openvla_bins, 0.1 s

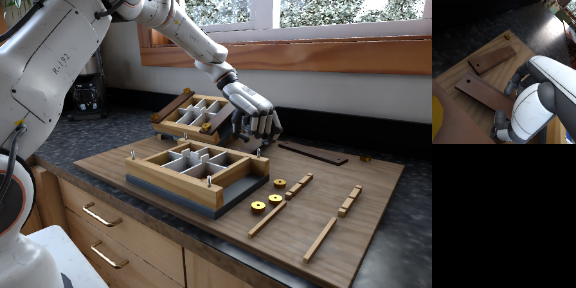R 120 1 875, 3 94 33, 86 14 -49, 23, tips 24 35 156, 24 97 157, 9 61 96, -14 57 86, -30 57 78. Base. Camera 334, -3 -94 -33

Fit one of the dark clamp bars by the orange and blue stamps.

126 117 120 128 128 128 15 128 128 128 128 128 128 128 128 128 128 128 128 128 128 128 128 128 128
